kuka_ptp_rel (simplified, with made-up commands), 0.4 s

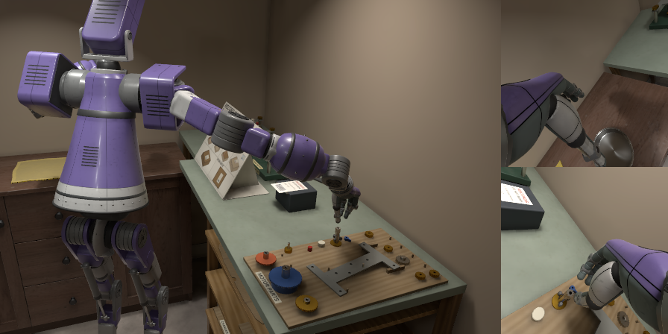R joints 109 136 -114 53 140 -53 -74, -69 -747 112, 5 -3 -100, 87 -49 6, 21, tips 15 29 124, 24 65 125, 6 64 125, -10 40 66. L joints 69 43 -41 117 44 -98 48, 495 175 245, 0 0 -100, -100 0 0, 96, tips 15 12 123, 21 -106 124, 4 -106 125, -13 -107 122. Torso joints 514. Base. Camera -1182 -595 725, 91 11 -39, 13 -99 4

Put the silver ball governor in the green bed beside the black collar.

R: PTP_REL {A1 1.19, A2 0.33, A3 -0.92, A4 0.35, A5 -0.51, A6 0.71, A7 -0.27}
R: GRIP(20.9)
L: PTP_REL {A1 -0.01, A2 0.02, A3 0.01, A4 0.06, A5 0.01, A6 -0.02, A7 0.03}
SET_base({forward -0.4, left -0.1, turn_left -0.01})
